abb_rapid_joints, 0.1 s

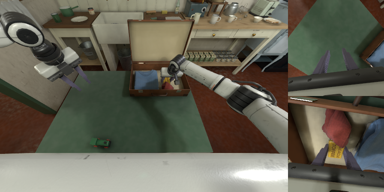R joints 62 22 -70 64 -133 67 43, 662 -170 25, 41 0 -91, 1 100 0, 52. L joints 120 61 -121 112 94 -74 97, 463 303 201, 18 0 -98, 75 -65 14, 45. Torso joints 402. Base. Head 0 55. Camera 142 0 560, 57 0 -82, 0 -100 0
T_ROB_R: MoveAbsJ [61.6,22.4,-70.1,64.4,-133.0,67.4,42.6], vmax, fine, tool0;
T_ROB_R: g_MoveTo 51.7;
T_ROB_L: MoveAbsJ [119.9,61.1,-121.1,112.0,94.0,-73.9,97.3], vmax, fine, tool0;
T_ROB_L: g_MoveTo 44.8;
Set_torso [401.5];
Set_base [0.0,0.0,0.0];
Set_head [0.0,55.0];

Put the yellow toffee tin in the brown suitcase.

T_ROB_R: MoveAbsJ [61.6,22.1,-70.3,64.1,-133.2,67.3,42.2], vmax, fine, tool0;
T_ROB_R: g_MoveTo 48.8;
